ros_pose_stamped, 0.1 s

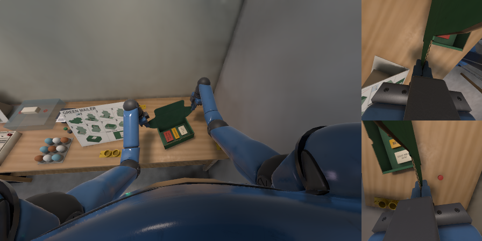R 638 -183 177, -7 25 -97, 97 22 -1, 6. L 544 155 178, 3 -15 -99, -95 -31 2, 6. Base. Camera 99 -10 902, 52 -8 -85, -15 -99 0
right_pose: {position: {x: 0.6378, y: -0.1830, z: 0.1771}, orientation: {x: -0.619, y: -0.774, z: -0.077, w: 0.107}}
right_gripper: {position: 0.0062}
left_pose: {position: {x: 0.5439, y: 0.1554, z: 0.1777}, orientation: {x: 0.807, y: -0.585, z: 0.059, w: 0.052}}
left_gripper: {position: 0.0062}
base: {forward: 0.0000, left: 0.0000, turn_left: 0.000}

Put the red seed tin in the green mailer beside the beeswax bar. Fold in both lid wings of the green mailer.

right_pose: {position: {x: 0.6248, y: -0.1853, z: 0.1770}, orientation: {x: -0.677, y: -0.724, z: -0.093, w: 0.096}}
right_gripper: {position: 0.0037}
left_pose: {position: {x: 0.5319, y: 0.1509, z: 0.1766}, orientation: {x: 0.850, y: -0.520, z: 0.069, w: 0.040}}
left_gripper: {position: 0.0037}
base: {forward: -0.0001, left: -0.0002, turn_left: 0.000}
